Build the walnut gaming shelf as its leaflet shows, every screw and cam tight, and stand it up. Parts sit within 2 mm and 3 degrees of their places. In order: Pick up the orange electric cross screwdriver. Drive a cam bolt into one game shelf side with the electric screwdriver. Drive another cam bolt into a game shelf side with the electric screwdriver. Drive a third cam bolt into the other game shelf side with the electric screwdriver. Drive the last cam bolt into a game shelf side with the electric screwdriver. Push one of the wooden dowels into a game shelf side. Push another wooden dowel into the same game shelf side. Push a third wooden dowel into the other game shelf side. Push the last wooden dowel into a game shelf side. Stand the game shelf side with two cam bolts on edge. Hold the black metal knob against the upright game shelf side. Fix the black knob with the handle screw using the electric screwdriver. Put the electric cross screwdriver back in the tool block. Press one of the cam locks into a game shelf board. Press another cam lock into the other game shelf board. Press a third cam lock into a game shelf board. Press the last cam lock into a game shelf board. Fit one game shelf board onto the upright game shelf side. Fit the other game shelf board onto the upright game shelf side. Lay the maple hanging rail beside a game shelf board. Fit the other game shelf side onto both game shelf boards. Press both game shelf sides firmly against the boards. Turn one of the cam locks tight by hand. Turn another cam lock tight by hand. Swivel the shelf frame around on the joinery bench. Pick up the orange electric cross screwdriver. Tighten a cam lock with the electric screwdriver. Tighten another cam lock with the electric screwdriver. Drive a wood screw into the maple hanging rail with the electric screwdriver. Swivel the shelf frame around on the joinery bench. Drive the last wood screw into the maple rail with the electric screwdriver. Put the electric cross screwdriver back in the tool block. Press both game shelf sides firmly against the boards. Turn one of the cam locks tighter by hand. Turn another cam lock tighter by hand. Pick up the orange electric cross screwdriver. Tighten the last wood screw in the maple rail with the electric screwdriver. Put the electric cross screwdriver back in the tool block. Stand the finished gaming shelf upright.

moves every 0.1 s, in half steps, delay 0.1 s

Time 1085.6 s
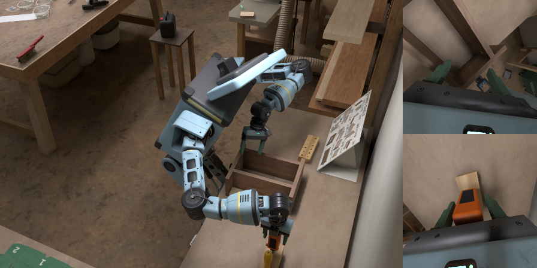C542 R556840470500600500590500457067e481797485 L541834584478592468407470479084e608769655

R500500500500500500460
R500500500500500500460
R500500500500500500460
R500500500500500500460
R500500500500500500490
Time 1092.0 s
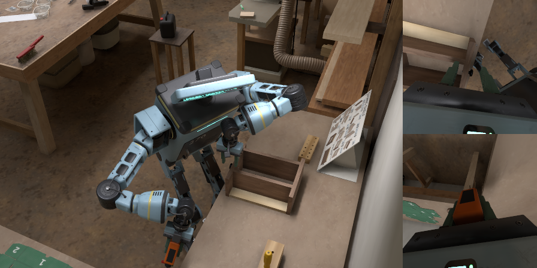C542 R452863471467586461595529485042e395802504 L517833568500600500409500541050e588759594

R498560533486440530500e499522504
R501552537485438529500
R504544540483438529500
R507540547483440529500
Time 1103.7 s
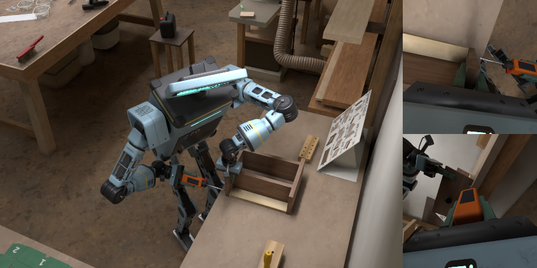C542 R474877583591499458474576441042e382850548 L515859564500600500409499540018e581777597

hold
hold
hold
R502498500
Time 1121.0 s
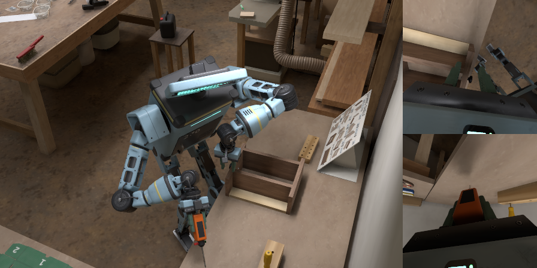C542 R481847489512569428592520535042e403838522 L515838564502600499408502540040e580764600

R468464502535554476500e492414449
R464462505532556479500e474382446
R461462509532558479500e470392462
R464462514534558480500e473412477
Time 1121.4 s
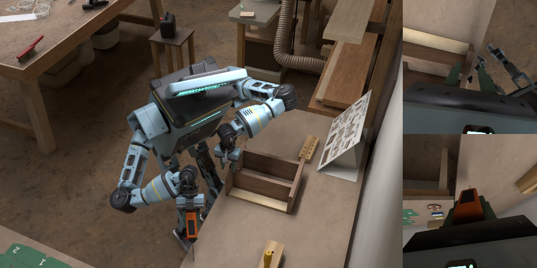C542 R474840489500585447600497496042e403824514 L515838564502600499408502540040e580764600

R467462518535558482500e477428486
R470458521535558482500e477438492
R473456524535558482500e478448497
R477452527535556484500e475452500
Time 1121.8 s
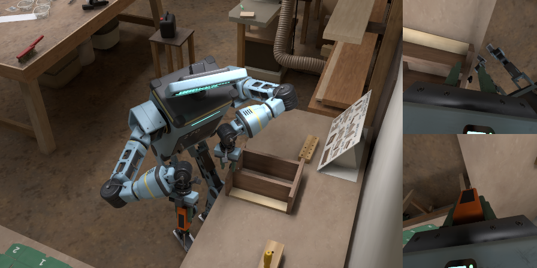C542 R466832493495596472587491451042e398807510 L515838564502600499408502540040e580764600

R479454526534550486500e472450503
R487466519526538488500e474458506
R493478513516524494500e480470505
R497490505507512498500e493484502
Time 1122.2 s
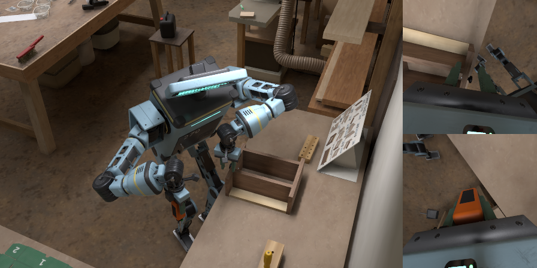C542 R462822499501600499560499420042e392796511 L514838564502600499408502540040e580764600

Re493494502
R500500500
hold
B500500501
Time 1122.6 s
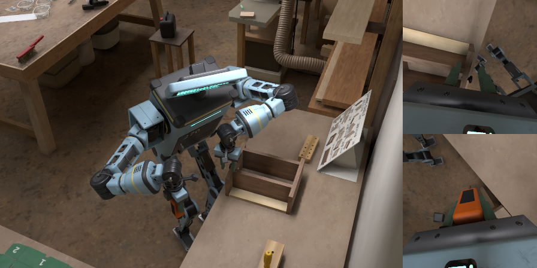C542 R462821499501600501557500418042e391795511 L515838564502600499408502540040e580764600

B502500508
B504499521
B507498535
B509497548
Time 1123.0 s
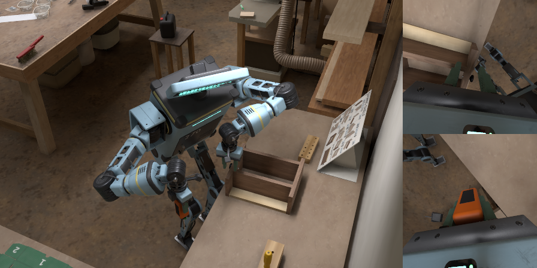C542 R468821498501600500561500421042e395795509 L518838565502600499407502536040e581764603

B511497559
B513497566
B514497570
B514496571
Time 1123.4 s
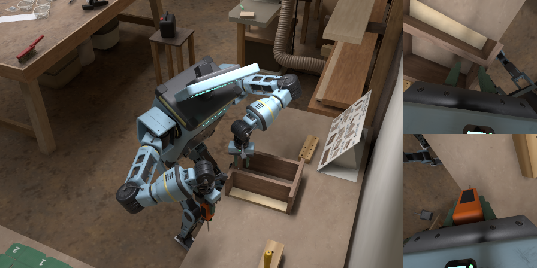C542 R496821495501600501574500433042e420795494 L532838570502600499402502518040e587764618

B513496569
B511497562
B510498552
B508498541
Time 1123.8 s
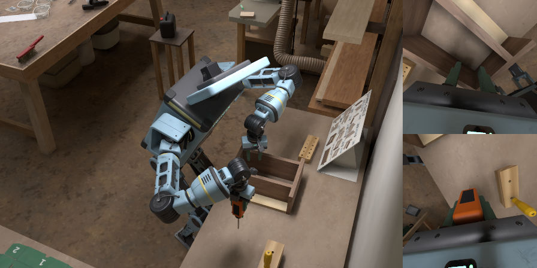C542 R528821499501600501587500451042e459795480 L548838580502600500400502496040e591764642

B505499527
B502499512
hold
hold
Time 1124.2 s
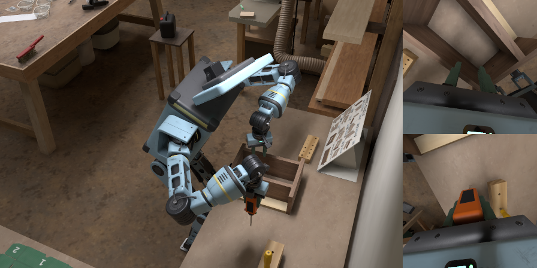C542 R536821501501600501590500456042e468795478 L551838583502600500400502491040e591764647

hold
hold
R514494477e502490499
R529490450e506474500
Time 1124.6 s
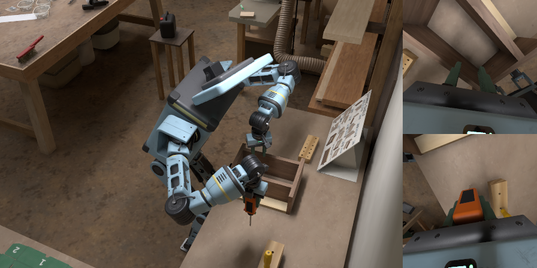C542 R536821500501600501590500456042e467795478 L551838583502600500400502491040e591764646

R546486423500498500500e520464501
R559482403500498500500e534466504
R563484396e554482507
R560482401500498500500e553476511
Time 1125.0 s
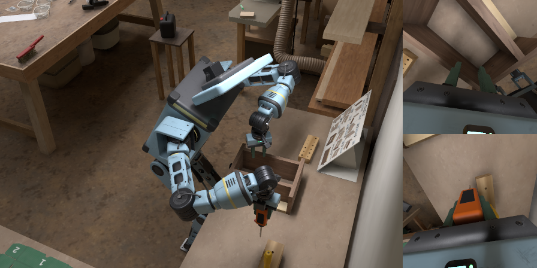C542 R549818479501600501590500456042e476788479 L551837583503600500400502491040e591764646

R543492428500498500500e541478510
R528488455e529478507
R512496478
hold
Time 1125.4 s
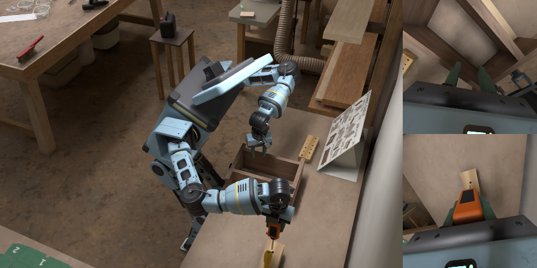C542 R555817467500600501590500457042e483784481 L551838583502600500400502491040e591764646

hold
hold
R501504502
R503510505
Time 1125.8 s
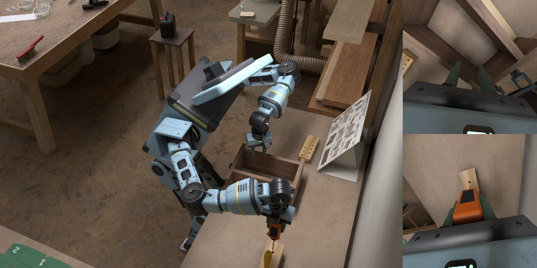C542 R555817467501600501590500457042e482784481 L551838583502600500400502491040e591764646

R504518507
R504522509
R502522507
R501518504
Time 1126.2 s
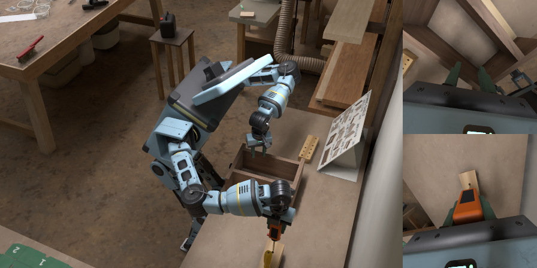C542 R556822469501600501590500457042e482787480 L551838583502600500400502491040e591764646

R500516502
R500512500
R500508500
hold
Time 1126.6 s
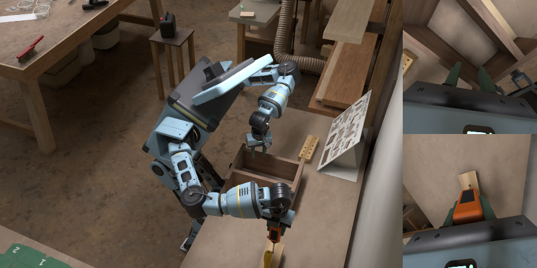C542 R556825469501600501590500457042e482788480 L551838583502600500400502491040e591764646

R500500500
hold
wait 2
R501506502
R501518502
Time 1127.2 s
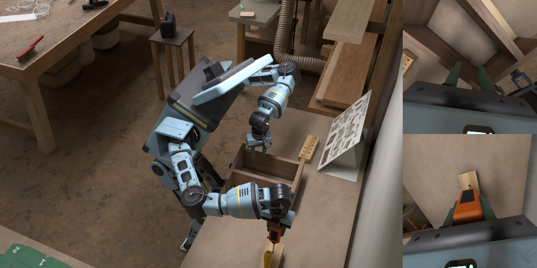C542 R556826469500600501590500457042e482788480 L551838583502600500400502491040e591764646

R500530500
R500538500
R500540500
R500536500
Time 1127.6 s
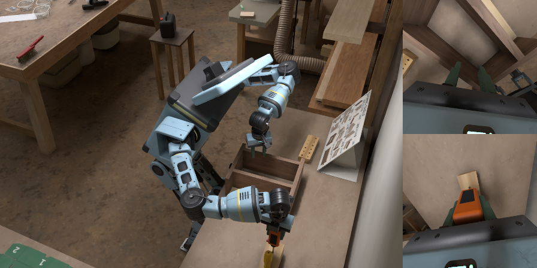C542 R556834469500600501590500457042e481792480 L551838583502600500400502491040e591764646

R500526500
R502516500
R502508500
R502504500
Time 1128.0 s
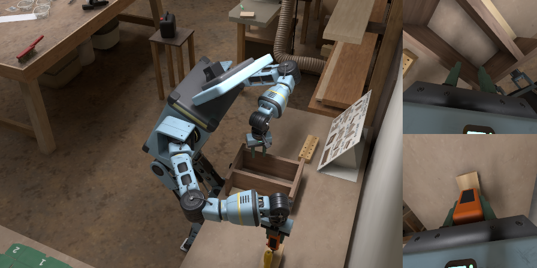C542 R556839469500600501590500457042e480793480 L551838583502600500400502491040e591764646

hold
hold
hold
R500500500500500498530
hold
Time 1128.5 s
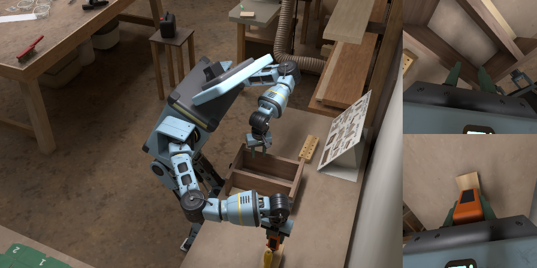C542 R556839469500600501590501457043e480794480 L551838583502600500400502491040e591764646

hold
hold
hold
hold
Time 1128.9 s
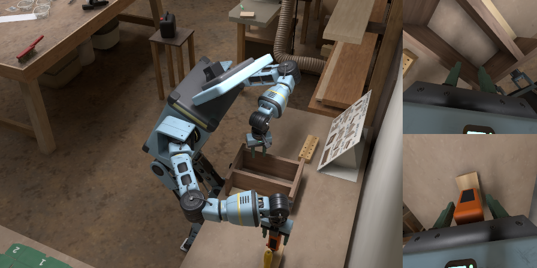C542 R556839469501600501590500457072e480794480 L551838583502600500400502491040e591764646

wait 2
R500482500
R500460500e504480501
R500436500e506468501
R498422501
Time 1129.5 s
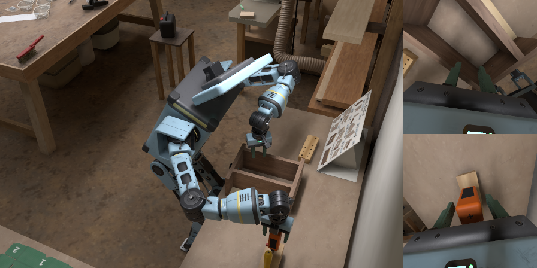C542 R556831469501600501590500457072e481790480 L551837583502600500400502491040e591764646

R490420506
R481428510
R459458517
R445486523
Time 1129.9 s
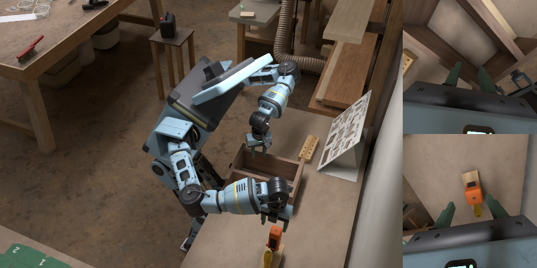C542 R553817471501600501590500457072e480786480 L551838583502600500400502491040e591764646

R459502517
hold
hold
hold
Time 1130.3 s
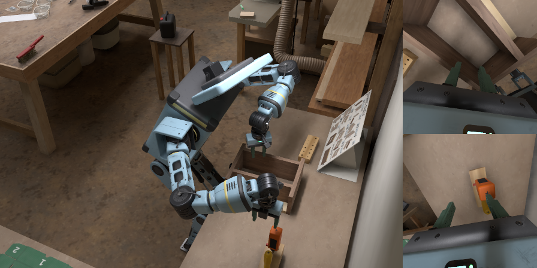C542 R546817474501600502590500457072e473786479 L551838583502600500400502491040e591764646

hold
B496496500
B490490500
B483483501
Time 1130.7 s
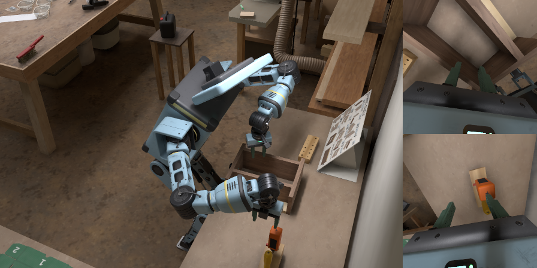C542 R544817473500600502590500457072e471786478 L549838582502600500400502491040e589764645

B476477502
B471472502
B468469502
B467467502
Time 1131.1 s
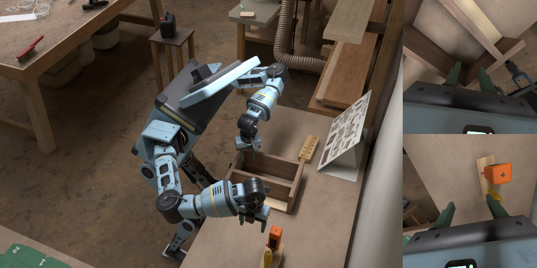C542 R529817468501600502590500457072e456786473 L533838577502600500400502491040e573764641

B467467502
B468468502
B470471502
B475475501
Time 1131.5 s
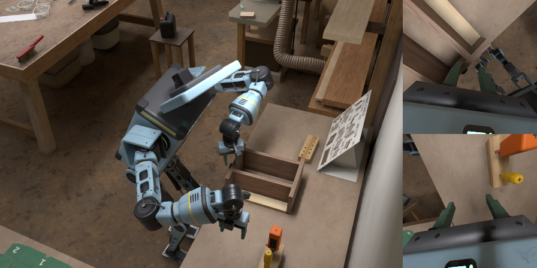C542 R511817462501600502591500458072e438786466 L514838571502600500401502490040e554764635

B480481501
R504500501 B487487501
B494494501
hold
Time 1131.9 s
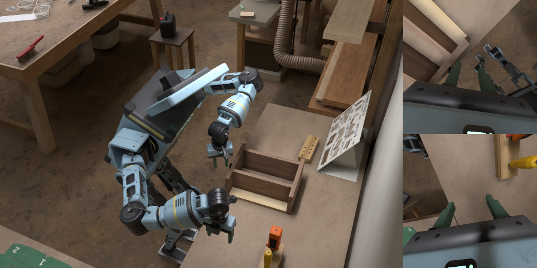C542 R502817459501600502591500458072e430786463 L506837568503600500401503490040e545764632

hold
hold
hold
L505498497500486500510
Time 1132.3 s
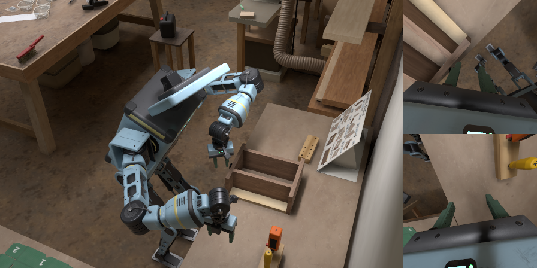C542 R503817459501600502591500458072e430786463 L507838569502600500401502490040e546764633

L513498497500470500500
L522498495498452500500
L527498492498438500500e499490506
L529498491498430501500e497486505
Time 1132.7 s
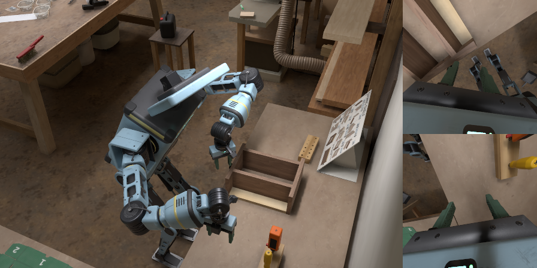C542 R503817459501600502591500458072e430786463 L510837568503600500407502463050e546764633

L529498491498430501500
L531496491498430500500
L529496491498430500500
L529496491498430501500e495486503
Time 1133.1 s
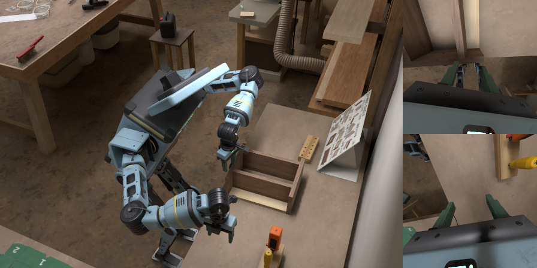C542 R503817459501600502591500458072e430786463 L517837565502600500445501417050e546761635

L529498493498430501500
L529496493498430500500
L529498491500432500500
L529498491500432502500e495490497
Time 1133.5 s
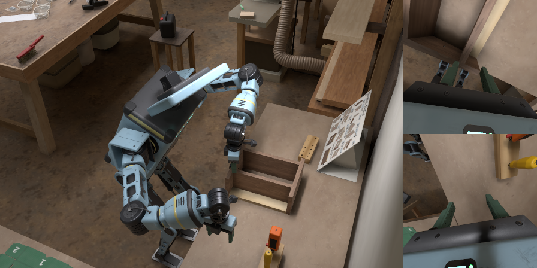C542 R503817459501600502591500458072e430786463 L524836564502600500495500400050e545760635

L529498491498430501500e492484498
L529496491498430500500
L529496493500430500500
L529496493500430500500
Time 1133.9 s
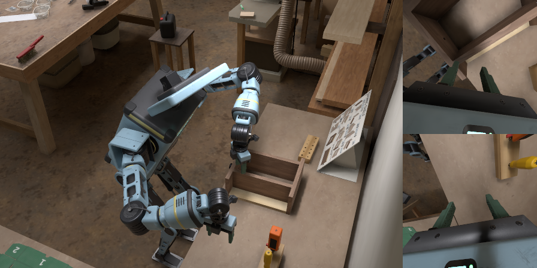C542 R503817459501600502591500458072e430786463 L530835562501600500547500412050e544757634

L531498491498430500500e493490494
L531498491498432500500e493490494
L529496491498432501500e493490494
L529498493498430501500e494492492
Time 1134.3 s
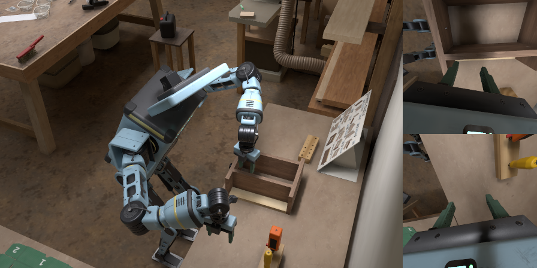C542 R503817459501600502591500458072e430786463 L537835560501600500585499447050e542755633

L529498493500430500500e492492490
L529496491500432500500e492494490
L529496491498430500500e493494488
L527496490498430501500e493494488
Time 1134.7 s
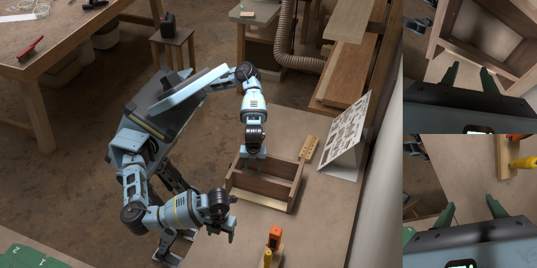C542 R503817459501600502591500458072e430786463 L543834558501600500600499498050e541754631

L529496491500430502500e492494490
L531498493500430500500e493496488
L529498493500432500500
L529498491498432500500e504512493
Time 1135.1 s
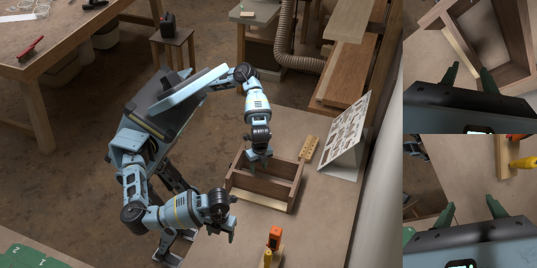C542 R503817459501600502591500458072e430786463 L549834556500600500587500549050e539753629

L529498491498430500500
L529498493500432502500
L526498494500440502500
L518498494500456500500e505514497
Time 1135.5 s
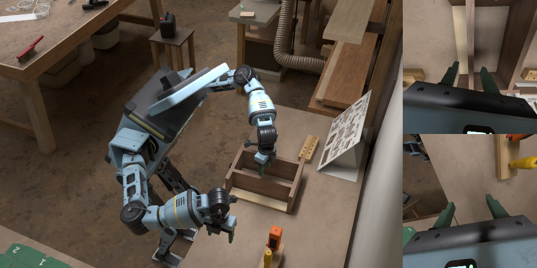C542 R503817459501600502591500458072e430786463 L555833554500600500557500582050e540755627

L511498497500472500500e506514500
L506500500500486500500
hold
hold
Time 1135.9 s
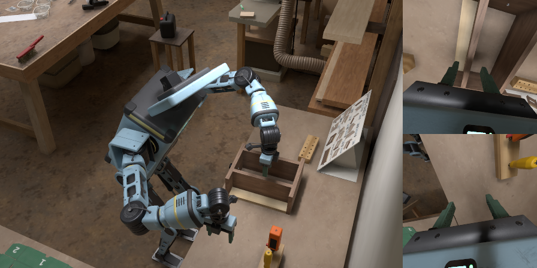C542 R503817459501600502591500458072e430786463 L557833554500600500540500592050e540757627

hold
L491516502
L482534508
L476554513
L476566513
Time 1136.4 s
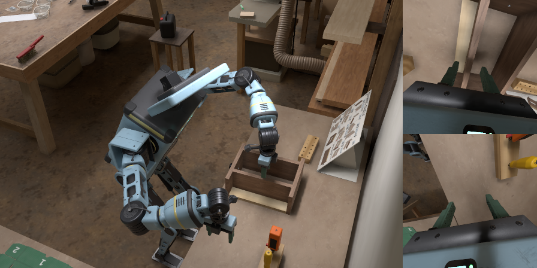C542 R503817459501600502591500458072e430786463 L555837554500600500541500591050e541758627

L486572507e506524491
L496568501
L500564500
L502558500e515546499
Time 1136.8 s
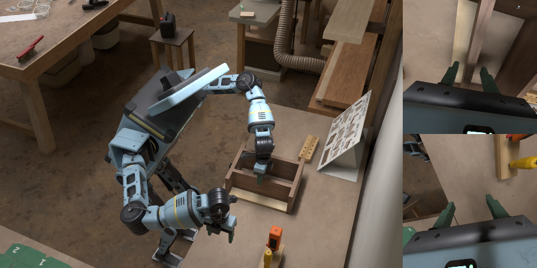C542 R503817459501600502591500458072e430786463 L552852556500600500541500591050e543763626

L502544500e513540499
L500528500e506522501
L499512498
L498504500
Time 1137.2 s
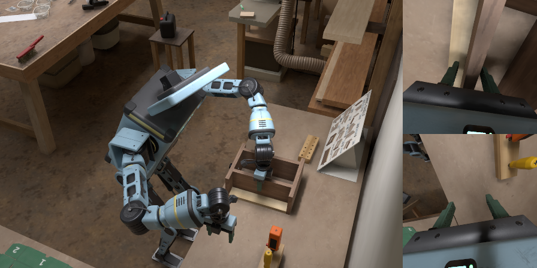C542 R503817459501600502591500458072e430786463 L552862556500600500541500591050e545772625

hold
hold
L500500500500500500460
L500500500500500500460
